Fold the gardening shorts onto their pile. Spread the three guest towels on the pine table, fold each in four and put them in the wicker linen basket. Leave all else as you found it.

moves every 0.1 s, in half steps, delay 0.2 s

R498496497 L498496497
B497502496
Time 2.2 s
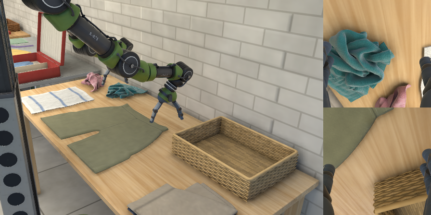C524 R508664594500600500594500534126t500425646i512574647m488574647e463582544 L429665720500600500406500466126t500575645i512426647m488426647e403592652

B490508484
B480515468
B471523453
B464529442
B460533434
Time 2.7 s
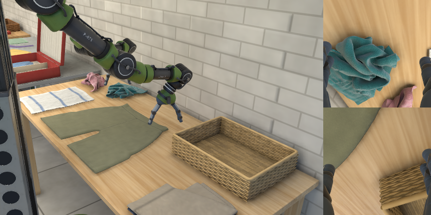C524 R505665587499600500596501528126t500425646i512574647m488574647e458582541 L434665718500600500404499472126t500575645i512426647m488426647e403592652

L497496499 B458535430
B458535430
B461533434
B466528442
B473522454
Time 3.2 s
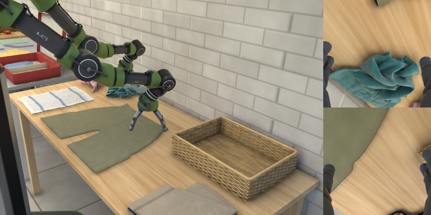C524 R482664564500600500600500501126t500425646i512574647m488574647e424582531 L450665709500600500400500499126t500575645i512426647m488426647e404591653

B481515468
B491507484
hold
R499498496
hold
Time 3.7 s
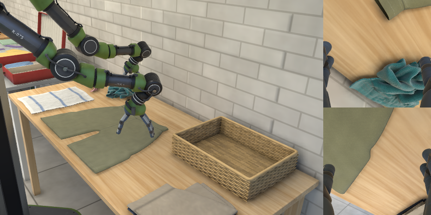C524 R474664556500600500600500490126t500425646i512574647m488574647e413581530 L456665704500600500400500509126t500575645i512426647m488426647e405591653

hold
hold
hold
hold
hold
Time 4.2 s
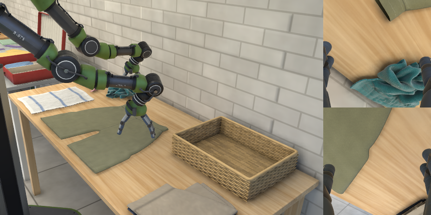C524 R474664556500600500600500491126t500425646i512574647m488574647e412582530 L456665704500600500400500509126t500575645i512426647m488426647e405592653

hold
R492502503492510505500t500506500i500494500m500494500 L498498497503510491500t500494500i500506500m500506500
R485506510483522511500t500512500i500488500m500488500 L494502499508520480500t500488500i500512500m500512500
R472506516478532514500i500489500m500489500 L493500497511522473500t500488500i500512500m500512500
R460506516478538514500t500511499i500490499m500490499 L491496494513518472500t500489500i500511500m500511500
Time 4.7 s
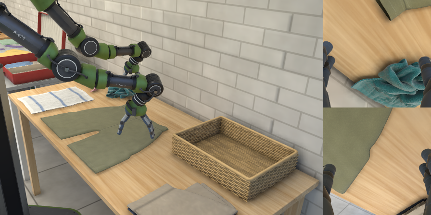C524 R474665556497600496599502486120t500431646i512568647m488568647e415579531 L457665704504600501401504514120t500569646i512432647m488432647e402594651

R453508516480540506500t500511500i500489500m500489500 L492492491509504473500t500489500i500511500m500511500
R452510517482540498500t500511500i500489500m500489500 L492492488505490475500t500489500i500511500m500511500
R443512518487538487500t500512500i500488500m500488500 L493492490502478477500t500489500i500511500m500511500
R438510519494536480500t500511500i500489500m500489500 L493496490500472478500t500489500i500511500m500511500
R428508518502530475500t500511500i500489500m500489500 L493498490499468477500t500489500i500511500m500511500
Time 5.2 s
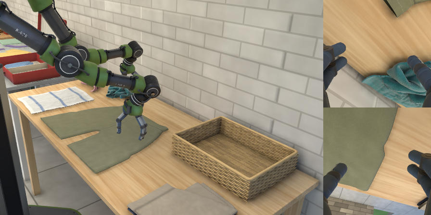C524 R465668561491598483591501458086t500448646i512551647m488551647e410583533 L456665703523597507404521516086t500552646i512449647m488449647e391602644

R422506520515522471500t500512500i500488500m500488500 L495498489499464477500t500489500i500511500m500511500
R413504521525510472500t500512500i500488500m500488500 L495498489497460478500t500489500i500512500m500512500
R410506523529494479500t500501500i500499500m500499500 L494498487498458479500t500496500i500503500m500503500
R409510529526484488500t500510498i500492499m500492499 L494500487498456482500t500490498i500508499m500508499
R411514532519480497500t500505500i500495500m500495500 L496500486496456483500t500495500i500505500m500505500
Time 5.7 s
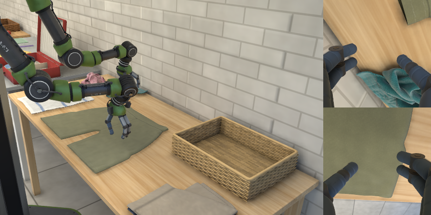C524 R449670566508600494583490446055t500464646i512535647m488535647e381604525 L456665701535592514407537490056t500537646i512464647m488464647e384605641

R413516535514480503500t500511498i500491499m500491499 L496502486495456484500t500490498i500508499m500508499
R414516537507484507500t500501500i500499500m500499500 L496502486493456486500t500499500i500501500m500501500
R415516539502488511500i500499500m500499500 L496502486492456488500i500501500m500501500
R415514539498492511500t500497501i500501500m500501500 L496500486491456489500
R418512539497496509500 L496500486491456489500
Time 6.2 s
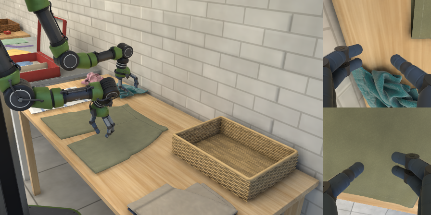C524 R431674574506600504590496456043t500470645i512530646m488530646e368608521 L455666698539589523420545460043t500530645i512470646m488470646e380606638

R418512539496502508500 L496500486489456490500
R421512540496504505500 L495502484488456493500
R422510542496508505500 L495502484487456494500
R425508542498510504500 L495502484487456494500
R428506543499510503500 L496500486486456497500
